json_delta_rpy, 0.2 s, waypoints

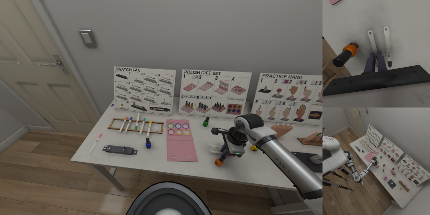R 548 -258 20, 0 0 -100, 100 -1 0, 9. Base. Camera 253 13 545, 73 11 -67, 15 -99 0

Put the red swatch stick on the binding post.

{"arm": {"position": {"x": 0.0, "y": 0.5, "z": 27.0}, "grip": 0.00}, "base": {"forward": -0.2, "left": 0.0, "turn_left": 0.0}}
